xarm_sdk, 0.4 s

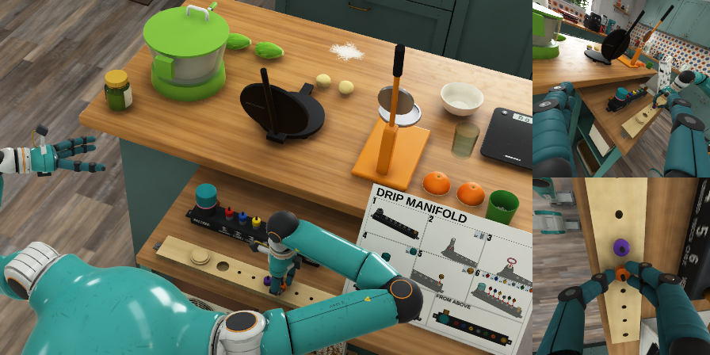R 400 -197 835, 10 0 -99, 99 1 10, 13, tips 0 -16 146, 12 13 148, -12 15 147. L 406 301 1054, 65 -75 -14, -68 -65 33, 126, tips 0 75 145, 12 -74 147, -12 -74 147. Base. Camera -696 -577 2365, 66 26 -71, 40 -92 3
right.set_servo_cartesian([400.5, -197.4, 835.3, 174.1, -0.2, 90.3])
right.set_gripper_position(90)
right.move_thumb(0.0, -16.3, 146.1)
right.move_index(11.5, 13.4, 147.6)
right.move_middle(-11.5, 15.1, 147.3)
left.set_servo_cartesian([406.3, 300.8, 1053.7, 113.4, -69.1, 18.8])
left.set_gripper_position(850)
left.move_thumb(0.0, 75.2, 145.4)
left.move_index(11.5, -74.1, 146.5)
left.move_middle(-11.5, -74.1, 146.5)
base.move(0.0, 0.0, 0.0)

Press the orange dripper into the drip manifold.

right.set_servo_cartesian([422.9, -194.0, 886.9, 174.1, -0.2, 90.3])
right.set_gripper_position(0)
right.move_thumb(0.0, 5.7, 134.6)
right.move_index(11.5, -2.2, 139.7)
right.move_middle(-11.5, -0.9, 138.9)
left.set_servo_cartesian([406.5, 300.8, 1053.6, 113.4, -69.1, 18.8])
base.move(0.1, 0.0, 0.0)
